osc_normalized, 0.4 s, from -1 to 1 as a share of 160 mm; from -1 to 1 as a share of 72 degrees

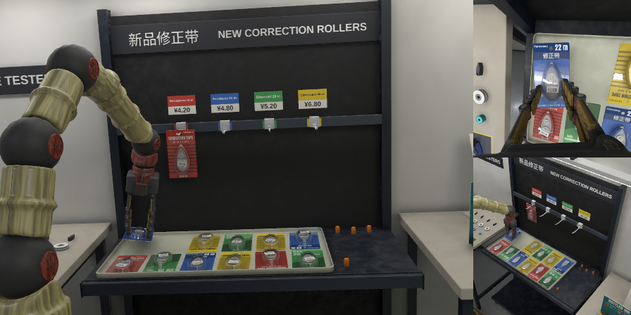R 666 -7 76, 10 19 -98, 23 -96 -17, 46. Base. Camera -862 -551 566, 97 15 -18, 14 -99 -5

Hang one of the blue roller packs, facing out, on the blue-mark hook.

[-0.080, -0.400, 0.236, 0.380, -0.093, 0.077, 0.33, 0.000, 0.000, 0.000]
